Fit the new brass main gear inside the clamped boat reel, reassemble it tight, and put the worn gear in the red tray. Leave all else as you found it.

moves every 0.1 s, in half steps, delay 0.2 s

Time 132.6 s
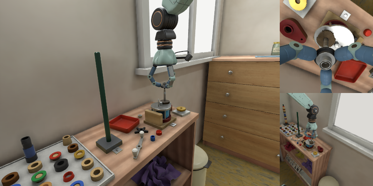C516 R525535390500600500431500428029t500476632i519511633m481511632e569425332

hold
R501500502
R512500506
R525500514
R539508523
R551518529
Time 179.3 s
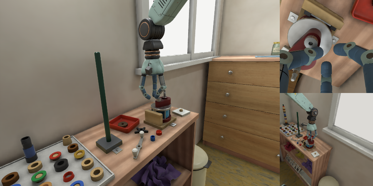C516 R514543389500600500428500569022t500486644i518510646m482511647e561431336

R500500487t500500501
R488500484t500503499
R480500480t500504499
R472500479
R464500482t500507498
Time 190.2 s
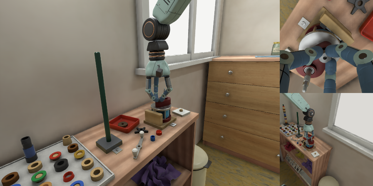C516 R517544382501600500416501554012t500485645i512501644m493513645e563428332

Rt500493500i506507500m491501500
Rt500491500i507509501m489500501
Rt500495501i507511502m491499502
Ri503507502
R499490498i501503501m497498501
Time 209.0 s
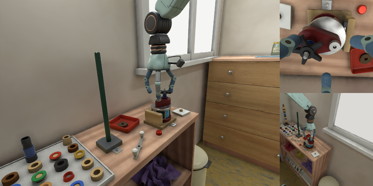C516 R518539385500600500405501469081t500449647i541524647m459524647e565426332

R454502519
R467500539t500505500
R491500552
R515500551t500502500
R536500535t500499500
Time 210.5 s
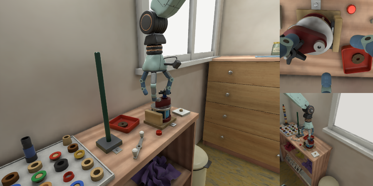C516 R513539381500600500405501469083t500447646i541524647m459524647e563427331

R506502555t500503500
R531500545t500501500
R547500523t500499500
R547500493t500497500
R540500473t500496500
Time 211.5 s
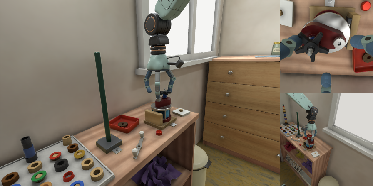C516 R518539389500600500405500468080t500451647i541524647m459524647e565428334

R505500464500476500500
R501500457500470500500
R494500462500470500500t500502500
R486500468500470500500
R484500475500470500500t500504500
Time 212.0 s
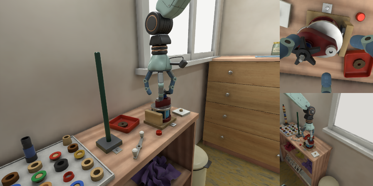C516 R519540383500600501411500455082t500449647i541524647m459524647e566425331

R480500483500470500500
R479500488500472500500t500505500
R483498480500480500500t500505500
R490496470500488500500t500504500
R513496473
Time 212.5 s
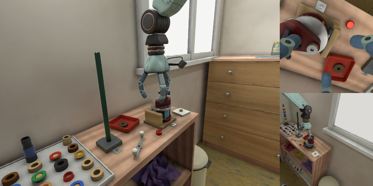C516 R515540377500600501426501432081t500450647i541524647m459524647e565425328

R537500490t500499500
R554500515
R559500536t500498500
R543500558
R518500568
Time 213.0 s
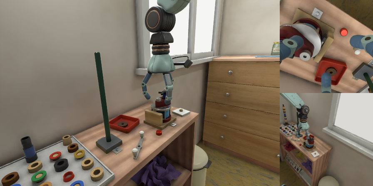C516 R520539373500600501430501428079t500453647i541524647m459524647e568422325

R495500564
R483500548500500500500t500506500i495497500m505497500
R485500524t500512500i490494500m510494500
R491500504t500512500i490494500m510494500
Rt500511500i490494500m510494500
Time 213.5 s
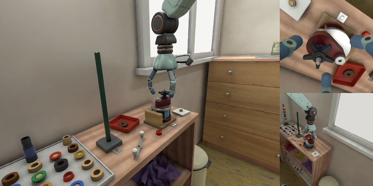C516 R524539388500600500430500428078t500453647i541523647m459523647e568425333

Rt500504499i495498499m504498499
Rt500504500i496498500m504498500
Rt500504499i496498499m504498499
R500500500500498500500t500502500i498499500m502499500
R502500499500494500500t500506499i492495498m507496498
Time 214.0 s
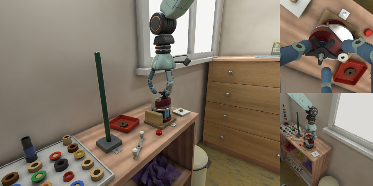C516 R523539389500600501430500428051t500467646i529517646m471517646e567426333

R502500499500488500500t500504500i497498500m503498500
Ri497498501m503498501
Rt500498500i498499501m502499501
Ri497498501m503498501
Rt500498500i496497500m504498500
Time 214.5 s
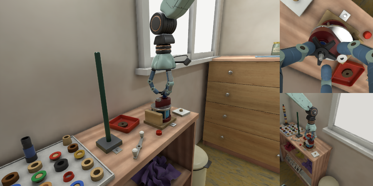C516 R523539389500600501434500424039t500472646i523513646m476514646e567426333

Ri496497500m504498500
Ri495497500m505497500
Ri495498500
Ri495498500m504497500
Ri495497500m505497500
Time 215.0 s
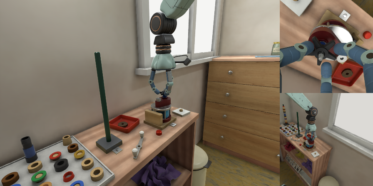C516 R523539389500600501434500424033t500470646i518510647m481511647e567426333

Ri495497500m505497500
Ri495497500m505498500
Ri495497500m505497500
Ri495497499m505497499
Ri499499499m503498499
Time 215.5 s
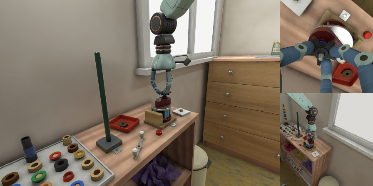C516 R523539389500600501434500425023t500470646i512507647m487507647e567426333

Rt500504499i493496496m506496496
Rt500510497i485492491m514492492
Rt500516494i478487485m520488486
R501500502500504500500t500516494i477487484m521488485
R500500503500522500500t500514494
R498500504500544500500m521489485
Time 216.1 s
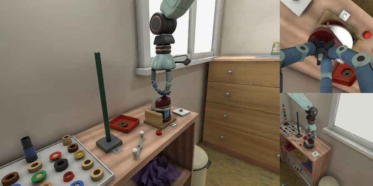C516 R523539389500600501434500425016t500474645i509505647m490505646e567426333

R498500504500558500500
R498498504500562500500
R498498504500564500500
R501500504500564500500
R501500504500564500500
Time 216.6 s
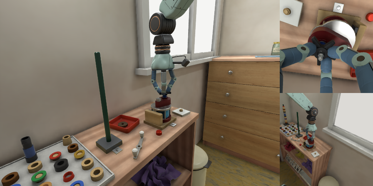C516 R522539390500600501408500461015t500474645i510505647m491505646e567426334

R501498504499562498500
R501498504499562498500i477489484m520489486
R501500504502562499500
R501500502502560499500
R501500502500554500500t500513495i474491483m517489487
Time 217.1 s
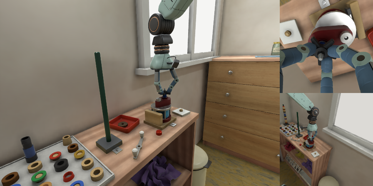C516 R522539391501600500402501519015t500474645i511504647m492506646e566427335

R500500500500534500500
hold
R500502497i472493483m511489491
R500502497498502501500
hold
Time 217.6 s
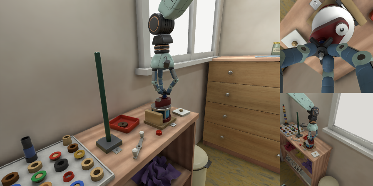C516 R523539392501600501412501547014t500475645i513503647m496506644e566427335

Ri471494482m510488492
R500502497500504500500
R499504498500514500500
R499504498500524500500
R499504498500530500500t501513495i469495482m508487493
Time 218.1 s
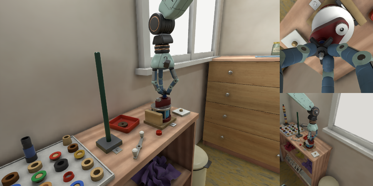C516 R523539392501600501413500549014t500475645i513503647m496506644e567427335

R499504498498532501500t501513495i467496481m506487494
R498504497498532501500t501513494i465497480m503487494
R498504494498530501500t501514494i463499479m501487495
R495504494498522501500i469492482m509488490
R494504492498514501500
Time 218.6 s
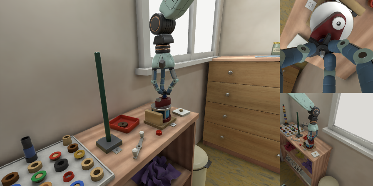C516 R524539393501600501426500567018t500474645i519501648m502506642e567427335

hold
hold
R491504492498488501500t500511495i469495485m505489493
R490504490498470501500t500510496i471496487m503490495
R492504489498460501500t500509497i473496488m503491496
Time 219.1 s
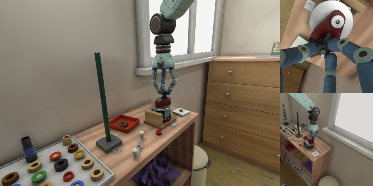C516 R524539393501600501428500569019t500475645i520499648m503507642e567427335

R494504489498462501500t500509497i477494489m505494496
R497504492498478501500t500506498i486499493m499497499
R499506496497492500500t500499500i503506498m487504502
Rt500496501i513511500m478509503
Rt500495501i515513500m477510503
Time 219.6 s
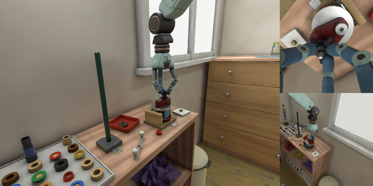C516 R523538392500600501411500546015t500474645i512503647m496506643e567427335

R499504496500500500500t500494502m481508502
Ri505505500m488505501
Rt500495502m497501500
R499500498m502499500
R500484500
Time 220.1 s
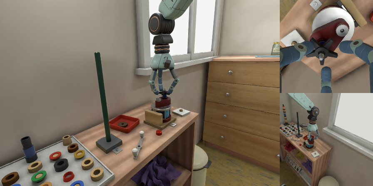C516 R523539391501600500411501546048t500469647i527516646m470517647e567427335

R498468497
R490472487500498500500t500501499
R483486473500494500500t500502499
R469504451500490500500
R457516432500488500500t500506500i496497500m505497500
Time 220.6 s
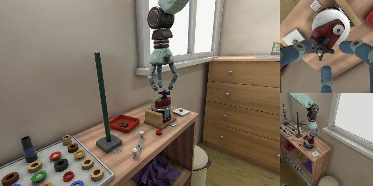C516 R521534389501600500411501545047t500468647i526516646m473515646e568425333

R450524423500486500500t500502500i499499500m502499500
R448532419500484500500t500505498i494496498m507496498
R448538419498486501500t500505500i496498500m504498500
R450542420498486501500t500504501
R454544427500486500500t500503501i498499501m502499501
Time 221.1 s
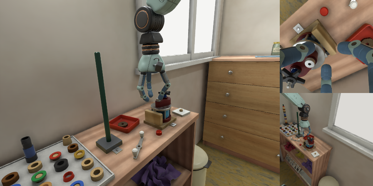C516 R509540370501600501406501533037t500473646i523513645m478513646e563425326

R459544438500488500500t500503500i497498500m503499500
R473544457498492501500t500504499i496497499m505497499
R487544480t500502500i498499500m501499500
R495544494t500503499i496498499m504498499
R499542498t500500501i500500501m499501501
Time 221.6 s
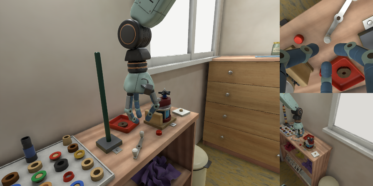C516 R499552354501600500403501524026t500479646i518510646m483510646e555430323

R500526500
hold
Rt500499500
hold
R500502500
R501512502500498500500
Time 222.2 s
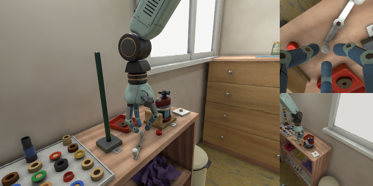C516 R499559354501600500403501524026t500479647i518510647m482511647e551434324

R501522502
R500526500
R500522500t500506500i495497500m505497500
R500514500
Rt500506500i495497500m505497500
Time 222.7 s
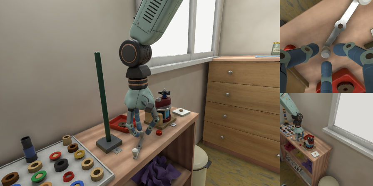C516 R499563354501600500403501523026t500479647i518510647m482511647e549436325

Rt500506500i495497500m505497500
Rt500506500i495497500m505497500
Rt500502499i498499499m502498499
Rt500506496i491495494m509495494
Rt500511493i485491490m515491490
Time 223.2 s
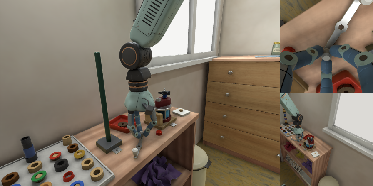C516 R499564354501600500403501523013t500486648i512507648m487508648e548436326

Rt500515492i482490488m518489488
Rm517490489
R500498500t500513493
R500490500
R500478500500498500500
